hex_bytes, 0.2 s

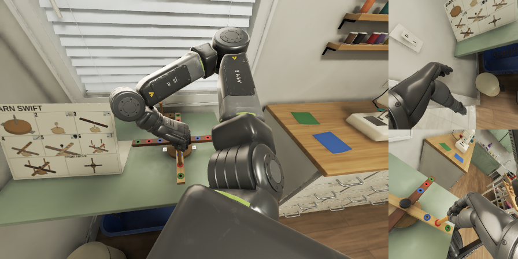R -40 371 307, 2 100 6, 99 -3 11, 0, tips 15 42 124, 24 51 125, 6 51 125, -10 40 66, -21 39 59. L -481 343 -166, 1 100 0, 61 0 -79, 96, tips 15 12 123, 21 -106 124, 4 -106 125, -13 -107 122, -28 -104 102. Base. Head -62 43. Camera 1384, 3 69 72, 100 -4 0

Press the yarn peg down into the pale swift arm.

7FB7FD846800800800FF081B8EE7807DA7817CB7F478B7C08008007E68097FF7D8800800800800800800000800800800800800800800800800800800800800800800800800800800800
